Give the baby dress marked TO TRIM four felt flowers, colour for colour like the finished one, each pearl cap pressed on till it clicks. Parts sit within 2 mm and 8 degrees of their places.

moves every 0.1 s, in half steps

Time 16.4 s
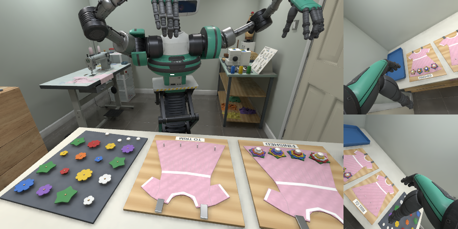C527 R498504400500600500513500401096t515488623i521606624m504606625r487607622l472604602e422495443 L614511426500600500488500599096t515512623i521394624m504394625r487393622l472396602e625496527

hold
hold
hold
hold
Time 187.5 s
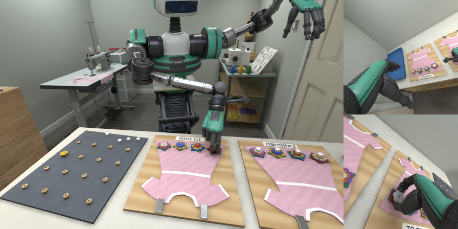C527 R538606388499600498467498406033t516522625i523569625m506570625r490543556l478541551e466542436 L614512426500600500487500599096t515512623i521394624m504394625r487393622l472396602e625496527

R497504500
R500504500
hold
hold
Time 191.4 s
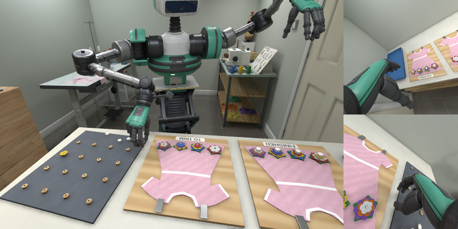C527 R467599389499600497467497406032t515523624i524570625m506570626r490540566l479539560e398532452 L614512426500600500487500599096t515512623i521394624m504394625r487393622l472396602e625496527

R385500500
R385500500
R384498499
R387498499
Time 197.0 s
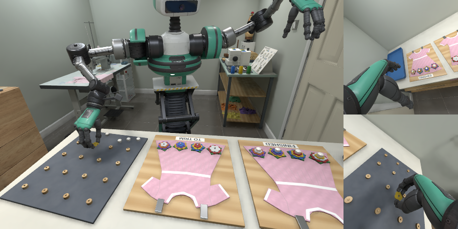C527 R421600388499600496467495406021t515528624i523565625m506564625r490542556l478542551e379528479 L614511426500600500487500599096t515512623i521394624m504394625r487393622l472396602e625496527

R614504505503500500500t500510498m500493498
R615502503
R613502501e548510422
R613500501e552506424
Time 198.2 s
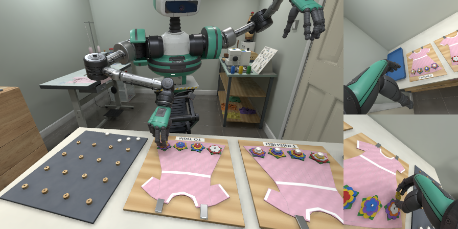C527 R490601389499600497467496406020t514528624i524564626m506562625r490543556l478542551e419536438 L614512426500600500487500599096t515512623i521394624m504394625r487393622l472396602e625496527

R613500504m500496498
R615502503
R615502503
R612500502
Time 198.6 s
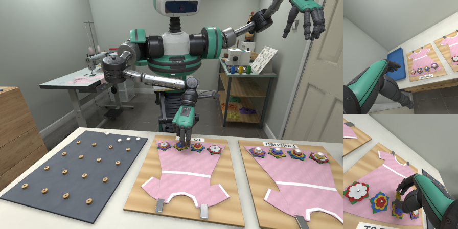C527 R513601389498600497467496406019t515529624i524564626m506562625r490543556l478542551e440538433 L614512426500600500487500599096t515512623i521394624m504394625r487393622l472396602e625496527

R610500504t502510498i498494498m500495498
R598500502i498493498
R575500501t502511497m500494498
R545498502
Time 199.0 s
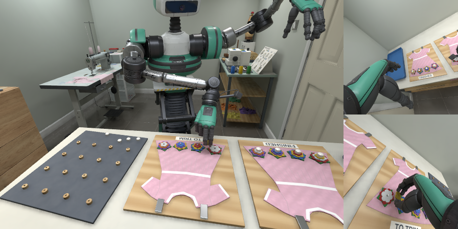C527 R533601389498600497467496406019t516528624i524564625m506561625r490543556l478542551e460539434 L615512426500600500487500599096t515512623i521394624m504394625r487393622l472396602e625496527

R520498501t501510497i499494498m500496498
Rt500508498
hold
Ri499495499
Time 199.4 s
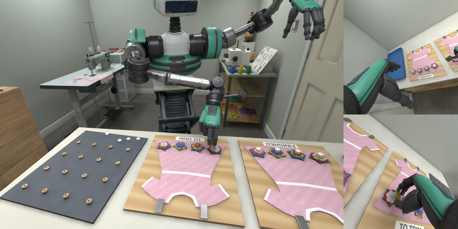C527 R536601390499600496467496406019t515528624i524564625m506561625r490543556l478542551e462539434 L614512426500600500487500599096t515512623i521394624m504394625r487393622l472396602e625496527

hold
hold
hold
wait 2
R506506500
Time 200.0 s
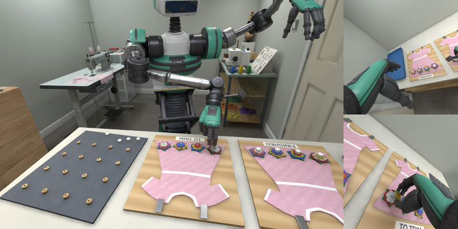C527 R536601389499600496467496406020t515528624i524565626m506561625r490543556l478542551e462539434 L614512426500600500487500599096t515512623i521394624m504394625r487393622l472396602e625496527

R514514500
R520520501
R517518498
R509514497
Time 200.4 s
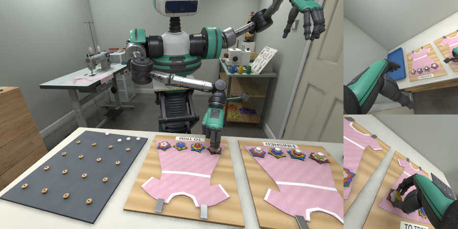C527 R539605389499600496467496406020t515528624i524565626m506561625r490543556l478542551e466541436 L615512426500600500487500599096t515512623i521394624m504394625r487393622l472396602e625496527

R499510499
R494508497
R494508497
R496510498t501510498i499494499
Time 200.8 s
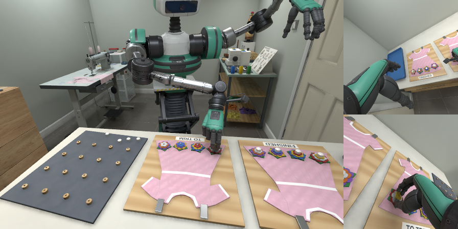C527 R538606389499600496467496406020t515528624i524564626m506561624r490543556l478542551e466541436 L614512426500600500487500599096t515512623i521394624m504394625r487393622l472396602e625496527

R499510501t501511497i499494498
Rt501512497i499493498m500495498
Rt500508498m500497499
Rt500502500i500499500m500499500
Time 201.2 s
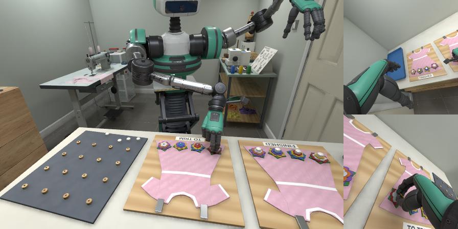C527 R538607389499600496467496406003t516539621i523558624m506557623r490543556l478542551e466542436 L615512426500600500487500599096t515512623i521394624m504394625r487393622l472396602e625496527

Rt500501500m500499500
Rt500501500
Rt500503500i500498500m500497500
hold
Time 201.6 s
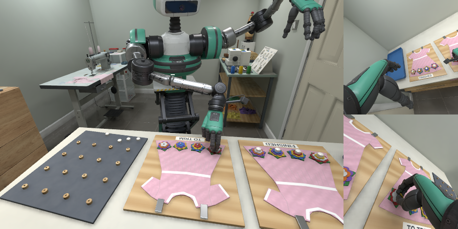C527 R538607389499600496467496406002t516540622i523558624m506556623r490543556l478542551e466542436 L614512426500600500487500599096t515512623i521394624m504394625r487393622l472396602e625496527

R500496500t500501500i500499500
R500488500t500499501m500499501
R499482499t500498501i501501501r500500501l501499501
R497480497r500499502l501499502
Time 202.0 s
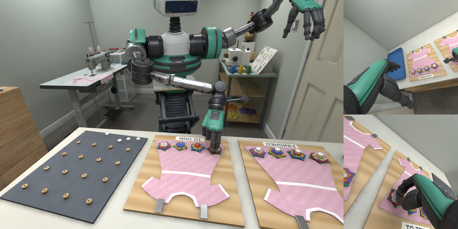C527 R538605389499600496467496406001t516540623i523557624m506555624r490543556l478542551e466541435 L614512426500600500487500599096t515512623i521394624m504394625r487393622l472396602e625496527

R488484487i500499501m500499500r500499503
R477492472t500502500i500498500m500498500
R467498459t499501501i500497500m500497500r500498508l500498507
R462500453i500496500m500497501
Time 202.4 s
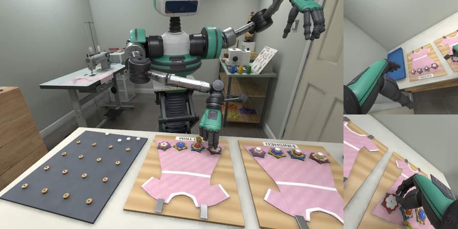C527 R534603384499600496467496406000t516540623i523555625m506553625r490541560l479540554e463540434 L614512426500600500487500599096t515512623i521394624m504394625r487393622l472396602e625496527

R462502453t499501501m500497501r500499506
R473502468t500503500i500496500
Rt500502500i500499500m500499500
R499500499t501507498i500497499m500496498r500500499l501500499
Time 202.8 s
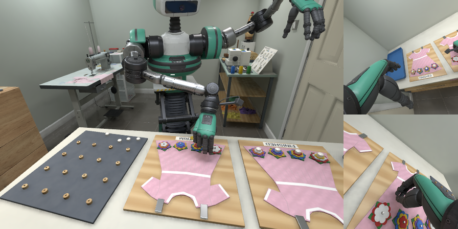C527 R529604377499600497467496406000t515541624i524552625m506551626r490540566l478539560e459539434 L614512426500600500487500599096t515512623i521394624m504394625r487393622l472396602e625496527

Rt501511496i499495498m500494497r500500497l501500497
R500498500t501509497i499496499m500495498
R500492503t500503499i499499500m500498499r500500497l501500497
R498484504r500500497l500500497
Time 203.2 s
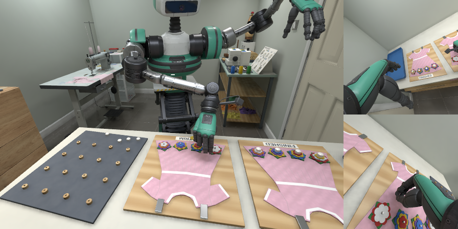C527 R529603378499600496467496406000t515542624i524551625m507550625r490540563l479539557e459539434 L614512426500600500487500599096t515512623i521394624m504394625r487393622l472396602e625496527

R497480506l500501498
R497480506i500498499r500501498
R498486504
hold
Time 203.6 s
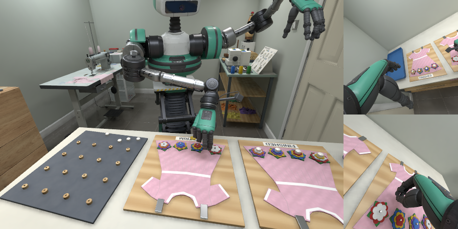C527 R528600379499600496467496406000t515542624i524551625m507550625r490541560l479540555e458537433 L614512426500600500487500599096t515512623i521394624m504394625r487393622l472396602e625496527

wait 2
Rt500503499i500501500
Rt499492502i501512503m499493493r500501500
Rt499472503i499529504m498487477r500500502l500500501
Rt498459502i494544501m499489461l500500502
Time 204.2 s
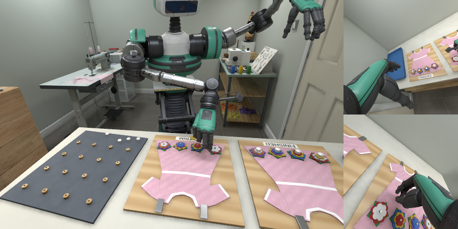C527 R528600379499600496467496406005t515534626i525563628m506544618r490541561l479540555e458537433 L614512426500600500487500599096t515512623i521394624m504394625r487393622l472396602e625496527

Rt499462499i492540497m500499458l500499503
Rt501472497i494527495m502506472r500500502
Rt501482496i495513496l500499503
Ri498505498r500500502
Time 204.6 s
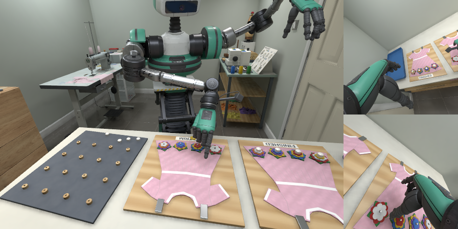C527 R528600379499600496467496406065t515493625i517604625m506543575r491541563l479539558e458537433 L614512426500600500487500599096t515512623i521394624m504394625r487393622l472396602e625496527

Rr499500502
R500500503500496500500t500507501i499495502r500500502
R498500507500490500500t500514501i499489501
R495498513500482500500t500515499i499484499r500500501
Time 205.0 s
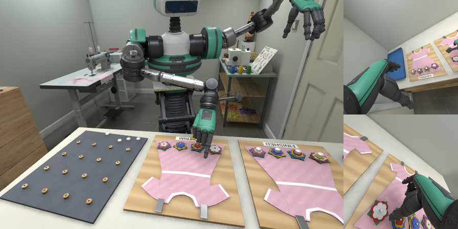C527 R529600379499600496470496405062t515495625i515601625m506543575r490541565l478539560e457537433 L615512426500600500487500599096t515512623i521394624m504394625r487393622l472396602e625496527

R491498519500472500500t500511495i500489499
R489498524500464500500t500510489i500490490
R488500528500462500500t501511484i501489483
R489500529500460500500t501510487i501489485
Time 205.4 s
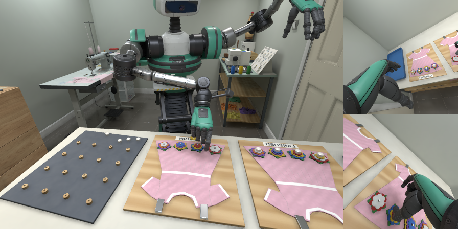C527 R527599384500600496492496400037t516511615i515582616m506543575r490541566l478539560e447536432 L614512426500600500487500599096t515512623i521394624m504394625r487393622l472396602e625496527

R489500529501460501500t500507493i501492493
R491498528503462500500t500504497i500500502m500500499
R491498528501462499500i500500499
R491500528500460500500t501503499i501499498
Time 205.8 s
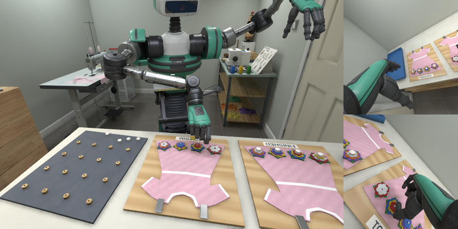C527 R525599389500600497519497402027t516518607i516577610m507543574r490541566l478539560e438534433 L614512426500600500487500599096t515512623i521394624m504394625r487393622l472396602e625496527

R489500527500460500500i501498497
R489500527500462500500i500497499
R489498527501462499500
R491498528503462500500t500499500
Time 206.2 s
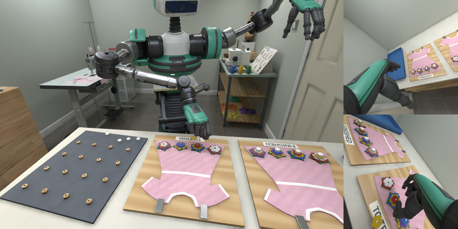C527 R523600394501600496542496409024t517520606i516575607m507543574r490541566l478539560e429533434 L614512426500600500487500599096t515512623i521394624m504394625r487393622l472396602e625496527

R491498525501460501500t499500500i500498500
R491500525500460500500i500499500
R491500528500460500500t500501500i500498500
R489502527501462499500i500501500
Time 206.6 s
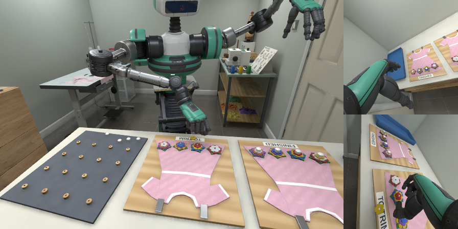C527 R521600400501600497568497427023t516520606i517573607m507543574r490541566l478539560e423531436 L614512426500600500487500599096t515512623i521394624m504394625r487393622l472396602e625496527

R491504525503462500500
R491510528501464501500
R489520535500470500500
R487532539500478500500t500499500
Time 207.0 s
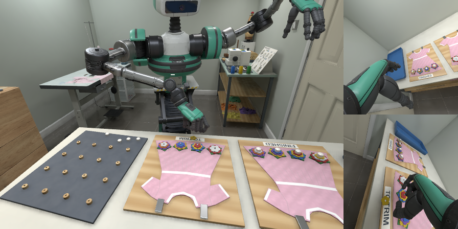C527 R519602406501600498584498446023t516521606i517574607m507543574r490541566l478539560e418530438 L614512426500600500487500599096t515512623i521394624m504394625r487393622l472396602e625496527

R486538535
R491532525
R497520514
hold
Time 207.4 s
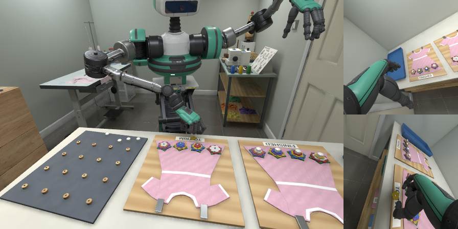C527 R518608412502600499587498450023t516520606i517574607m507543574r490541566l478539560e416533439 L614512426500600500487500599096t515512623i521394624m504394625r487393622l472396602e625496527

hold
hold
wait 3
R503512500
R506524500
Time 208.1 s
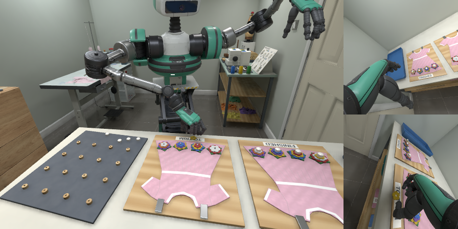C527 R518610412501600499587498450023t516520606i517574607m507543574r490541566l478539560e417534439 L614512426500600500487500599096t515512623i521394624m504394625r487393622l472396602e625496527

R506528503
R504520502
R503518500
R500516500
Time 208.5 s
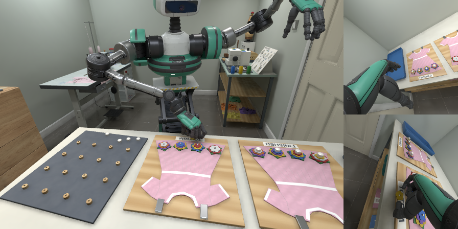C527 R519614412501600499587498450023t516520606i517574607m507543574r490541566l478539560e418536439 L614512426500600500487500599096t515512623i521394624m504394625r487393622l472396602e625496527

R500510500
hold
hold
Rt500503500i500497500
Rt501505500i501495500
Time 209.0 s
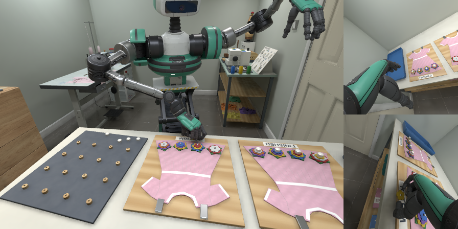C527 R519615412501600499587498450022t516521606i517572607m507543574r490541566l478539560e419537439 L614512426500600500487500599096t515512623i521394624m504394625r487393622l472396602e625496527

hold
Ri501495500
Rt500502500i500495500
Ri500495500
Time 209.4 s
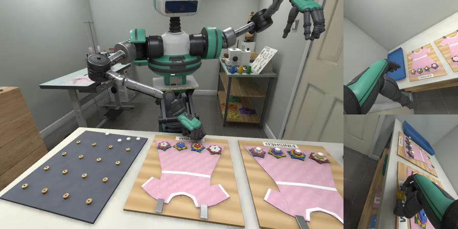C527 R519615412501600499587498450014t517526606i517566607m507543574r490541566l478539560e419537439 L614512426500600500487500599096t515512623i521394624m504394625r487393622l472396602e625496527

Rt500502500i500495500
Rt500503500i500495500
Rt500500499i500499500
Rt500502498i500498498m500500499r500500499l501501499
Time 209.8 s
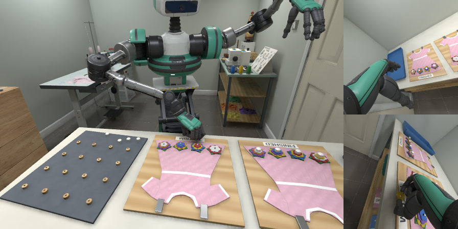C527 R519615412501600499587498450013t517526607i518564608m507543574r490541566l478539560e419537439 L614512426500600500487500599096t515512623i521394624m504394625r487393622l472396602e625496527

Rt501504498i501497498m500500497r500500497l501500497
Ri501495498
Rm500500497r500500497l501500497
Rt499503499m500500497r500500497l501500497
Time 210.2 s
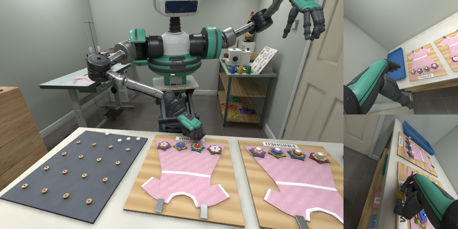C527 R519615412501600499587498450012t518527607i518565608m507543570r490540562l479539556e419537439 L614512426500600500487500599096t515512623i521394624m504394625r487393622l472396602e625496527

Rm500500497
Rm500500497r500500497l500500498
hold
R499496499m500500497r500501498l500501499
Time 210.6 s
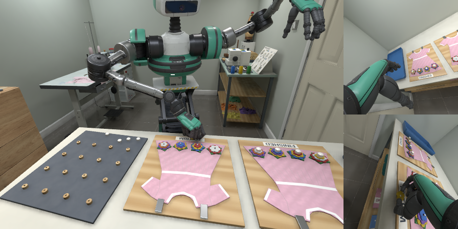C527 R519615412501600499587498450012t518527607i518565608m507543567r490540559l479539554e419537439 L614512426500600500487500599096t515512623i521394624m504394625r487393622l472396602e625496527

R499492499
R500486500
R500482500m500501499r499501499l500501499
R500480500
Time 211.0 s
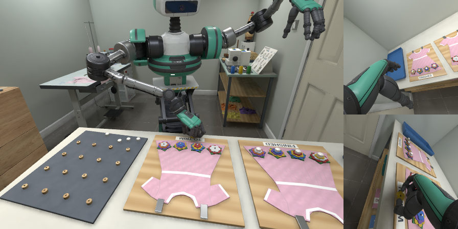C527 R519612412501600498587498450012t517527607i518564608m507544565r490541558l479540553e418536439 L614512426500600500487500599096t515512623i521394624m504394625r487393622l472396602e625496527

R499484501
hold
hold
hold
R503480497
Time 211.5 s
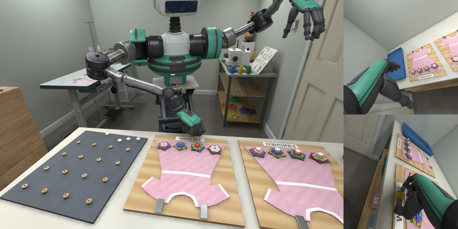C527 R519611412501600499587498450013t517527607i518564608m507544565r490542558l478541553e418535439 L614512426500600500487500599096t515512623i521394624m504394625r487393622l472396602e625496527

R506464492501502501500
R509464489500514500500
R510480488500526500500
R512488486501534499500
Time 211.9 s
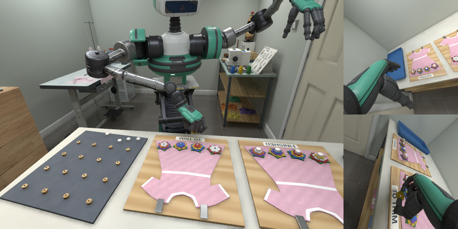C527 R520605410501600499582498442013t517527607i518564608m507544565r490542558l478541553e419533438 L614512426500600500487500599096t515512623i521394624m504394625r487393622l472396602e625496527

R512492481500538500500
R515498481500538500500
R515500481500538500500
R516500479500538500500
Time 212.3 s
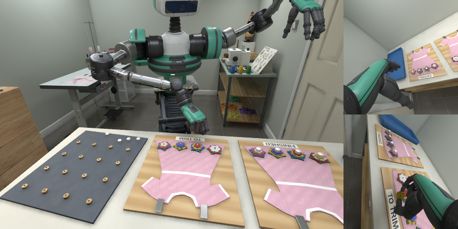C527 R523604406501600499564498423013t517527607i518564608m507544565r490542558l478541553e424536436 L614512426500600500487500599096t515512623i521394624m504394625r487393622l472396602e625496527

R516500479499538501500
R516500479497538500500
R516500479497538500500
R516502479500538500500
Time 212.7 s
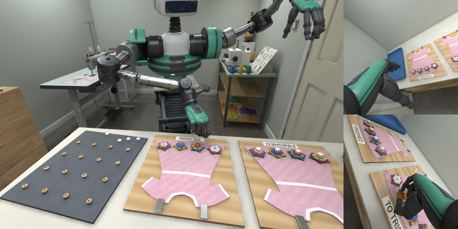C527 R526604401501600498541497409013t517527607i518564608m507544565r490542558l478541553e432539435 L614512426500600500487500599096t515512623i521394624m504394625r487393622l472396602e625496527

R516500479500538500500
R516500479499538501500
R516500479499538501500
R515500481500538500500
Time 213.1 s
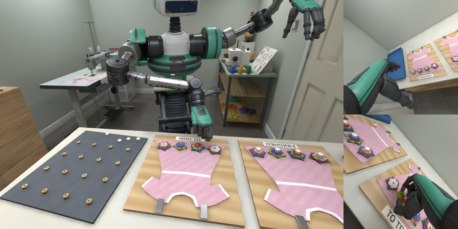C527 R529604397500600497515497401013t517527607i518564608m507544565r490542558l478541553e442540433 L614512426500600500487500599096t515512623i521394624m504394625r487393622l472396602e625496527

R515500481500538500500
R516500479499538501500
R518500478499538501500
R515500478499538499500
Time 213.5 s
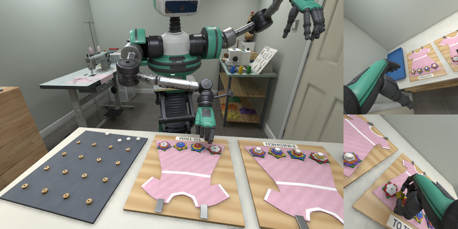C527 R533604393499600497488497401013t517527607i518564608m507544565r490542558l478541553e452542434 L614512426500600500487500599096t515512623i521394624m504394625r487393622l472396602e625496527

R513500479499536499500
R510500485499528501500
R509500492499520501500
R504500496500510500500
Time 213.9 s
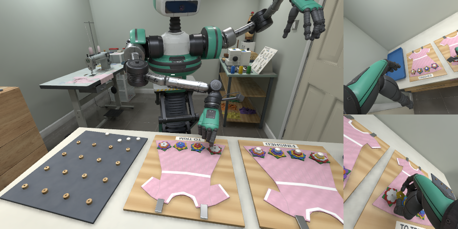C527 R535604389499600497468496405013t517527607i518564608m507544565r490542558l478541553e461543435 L614512426500600500487500599096t515512623i521394624m504394625r487393622l472396602e625496527

hold
R500500500500500500500
R500500500
hold
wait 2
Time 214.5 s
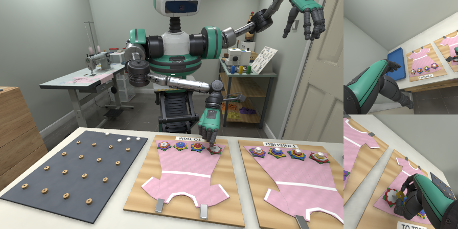C527 R535605389499600497467497406013t517527607i518564608m507544565r490542558l478541553e462543435 L614512426500600500487500599096t515512623i521394624m504394625r487393622l472396602e625496527

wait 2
R506506497
R513512496
R519518496
R516516496
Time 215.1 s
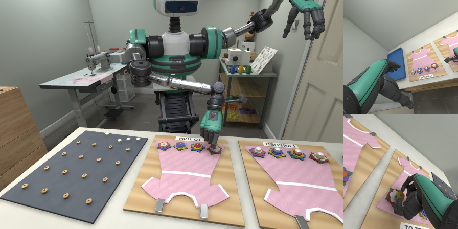C527 R537607389499600497467497406013t517527607i518564608m507544565r490542558l478541553e465544436 L614512426500600500487500599096t515512623i521394624m504394625r487393622l472396602e625496527

R509514497
R499510496
R494508497
R493506498
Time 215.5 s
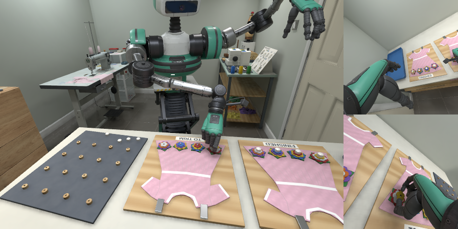C527 R538609388499600497467497406013t517527607i518564608m507544565r490542558l478541553e466545437 L614512426500600500487500599096t515512623i521394624m504394625r487393622l472396602e625496527

R497506500
R497508500
R500506500
hold
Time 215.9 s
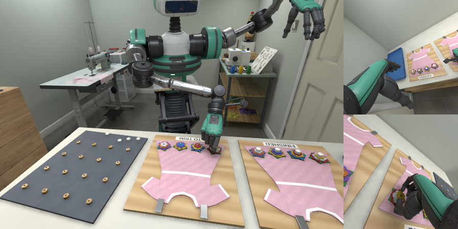C527 R538610388499600497467496406012t517528606i518565608m507544565r490542558l478541553e466545437 L614512426500600500487500599096t515512623i521394624m504394625r487393622l472396602e625496527

hold
R499500501
R499494501
R503492503
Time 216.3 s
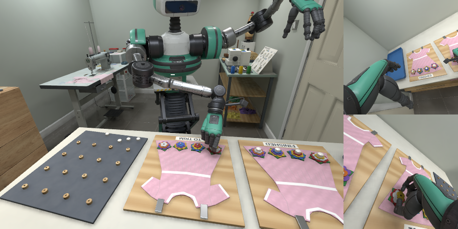C527 R538609388499600497467497406012t517528607i518565608m507544565r490542558l478541553e466545437 L614512426500600500487500599096t515512623i521394624m504394625r487393622l472396602e625496527

R507492504
R507494504
hold
hold
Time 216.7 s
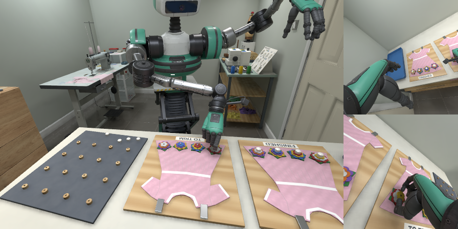C527 R539608388499600497467496406012t517527607i518564608m507544565r490542558l478541553e467544437 L614512426500600500487500599096t515512623i521394624m504394625r487393622l472396602e625496527

hold
R501500501
hold
R499502501
R496506498
R494508497
